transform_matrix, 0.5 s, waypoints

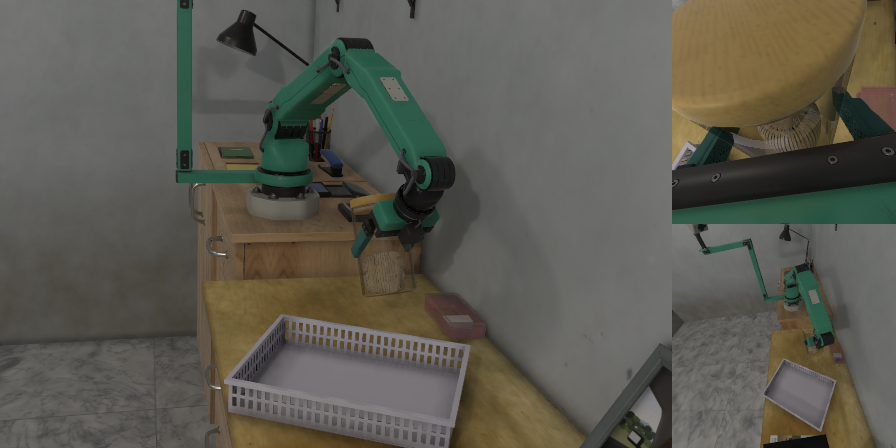R 452 105 898, -62 -14 -77, -23 97 0, 99. Camera 1659 -310 1314, -93 25 -28, 24 97 6
matrix: -0.753 -0.228 -0.617 0.452 -0.177 0.974 -0.143 0.105 0.634 0.001 -0.773 0.898; gripper: 0.099

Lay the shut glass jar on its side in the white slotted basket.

matrix: -0.994 -0.077 -0.083 0.584 -0.076 0.997 -0.008 0.045 0.083 -0.002 -0.997 0.911; gripper: 0.080
